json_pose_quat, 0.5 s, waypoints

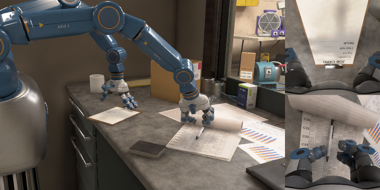R 707 -230 67, 43 12 -89, 72 -65 26, 20, tips 0 -22 107, 15 21 109, -15 21 109. L 510 121 52, 0 -1 -100, -51 86 -1, 115, tips 0 92 100, 15 -88 106, -15 -88 106. Camera 66 -1131 464, 40 88 -27, 91 -41 1
{"right": {"position": [0.707, -0.230, 0.067], "rotation": [0.039, 0.878, 0.419, 0.228], "gripper": 0.020, "thumb": [0.000, -0.022, 0.107], "index": [0.015, 0.021, 0.109], "middle": [-0.015, 0.021, 0.109]}, "left": {"position": [0.510, 0.121, 0.052], "rotation": [0.001, -0.266, 0.964, -0.006], "gripper": 0.115, "thumb": [0.000, 0.092, 0.100], "index": [0.015, -0.088, 0.106], "middle": [-0.015, -0.088, 0.106]}}

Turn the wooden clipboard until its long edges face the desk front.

{"right": {"position": [0.708, -0.229, 0.058], "rotation": [0.039, 0.880, 0.414, 0.229], "gripper": 0.022, "thumb": [0.000, -0.023, 0.108]}, "left": {"position": [0.509, 0.122, 0.043], "rotation": [0.001, -0.259, 0.966, -0.008], "index": [0.015, -0.091, 0.103], "middle": [-0.015, -0.091, 0.103]}}
